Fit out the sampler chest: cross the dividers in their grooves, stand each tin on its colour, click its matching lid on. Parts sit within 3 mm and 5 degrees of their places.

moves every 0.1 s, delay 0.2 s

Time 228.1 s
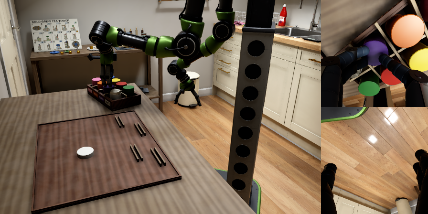C523 R541660650507599514407501536126t500425646i512574647m488574647e580550622 L442597554499600498513502599016t500516644i512483646m488483646e524549523

hold
Lt500503501i500500499m500499499
Lt500497498
Lt500495497m500497499
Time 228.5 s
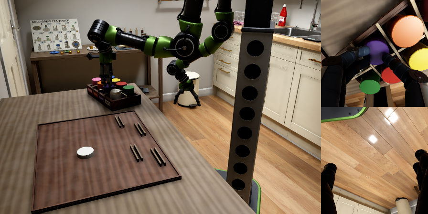C523 R540660650507599514407502536126t500425646i512574647m488574647e581550621 L441595554500600498513502599020t500522648i512484647m488487648e524549523

L500498498t500497497i500498500m500497500
L500492489500498500500t500507499i500489500m500489500
L500485477500495500500t500517499i500481500m500481500
L501482457500491500500t500519500i500480500m500480500
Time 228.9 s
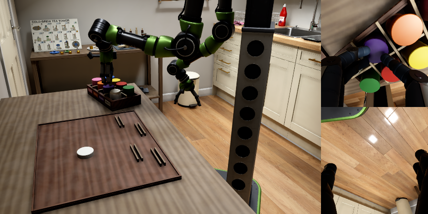C523 R540660650507599514407502536126t500425646i512574647m488574647e581550622 L442595553499600497513503599018t500519646i512484646m488484647e524549522

L501483439500487500500
L501487426500483500500i500493500
L501492421500482500500
L501495419499481499500m500499500
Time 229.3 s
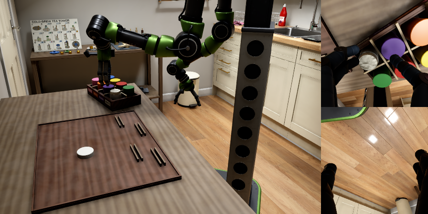C523 R540660650507599514407502536126t500425646i512574647m488574647e581550621 L442590541500600498504502600054t500536646i512465647m488465647e526549521

L501497419499481499500
L501498419499481500500
L501499418499481500500
L501500418498482500500
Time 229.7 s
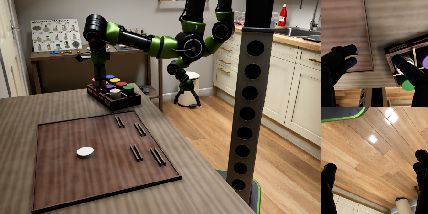C523 R540660649507599514407502536126t500425646i512574647m488574647e581550622 L441587510501600498479502598059t500539646i512463647m488463647e525549517

L501500418498483500500
L500501418499484500500
L500503418499485500500
L500508419499486500500
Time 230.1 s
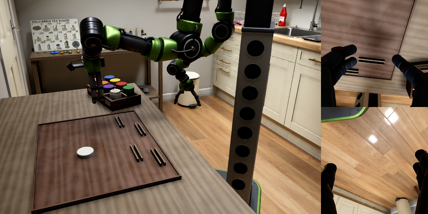C523 R540660649507599514407502536126t500425646i512574647m488574647e581550622 L441587486501600498461502592059t500539646i512463647m488463647e521548512

L501515422499488500500
L501525429499490500500
L501534439499492500500
L501537458499495500500
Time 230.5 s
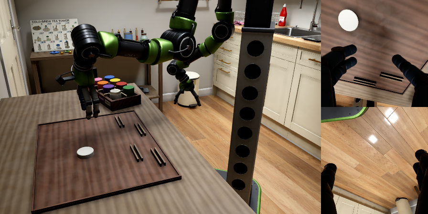C523 R540660649507599514407502536126t500425646i512574647m488574647e581550622 L441591455502600498444502583059t500539646i512463647m488463647e512544497

L502534477
L501523492498499500500
hold
L501502501
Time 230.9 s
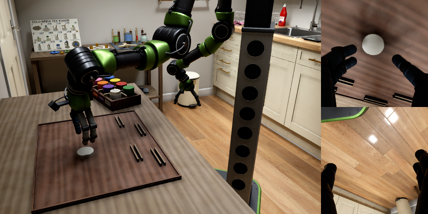C523 R540660649507599514407502536126t500425646i512574647m488574647e580550622 L441603440502600498440503580059t500539646i512463647m488463647e509541491

hold
hold
L501511500
L501521500
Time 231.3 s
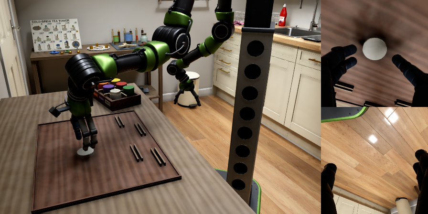C523 R540660649507599514407502536126t500425646i512574647m488574647e580550622 L441605440502600497439504579059t500539646i512463647m488463647e509541491

L501525501
L501521501
L501512501
hold
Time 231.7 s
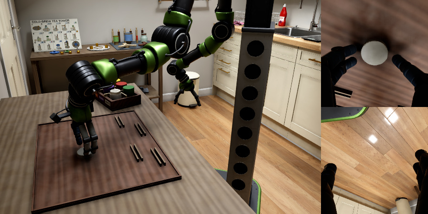C523 R540660649507599514407502536126t500425646i512574647m488574647e580550622 L441612440502600497439504579059t500539646i512463647m488463647e508540490

hold
hold
Lt500492500i500508500m500508500
Lt500496500i500503500m500503500
